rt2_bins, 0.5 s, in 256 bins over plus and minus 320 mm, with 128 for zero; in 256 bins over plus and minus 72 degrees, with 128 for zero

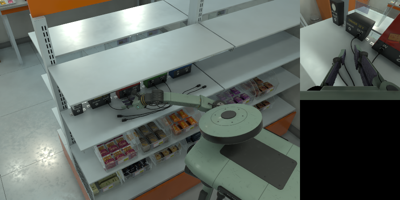R 781 -38 91, 79 26 -55, 38 -92 12, 24. Base. Camera -132 809 1251, 48 -57 -67, -76 -65 1

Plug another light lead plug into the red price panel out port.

0 127 140 116 108 122 161 204 128 128 128
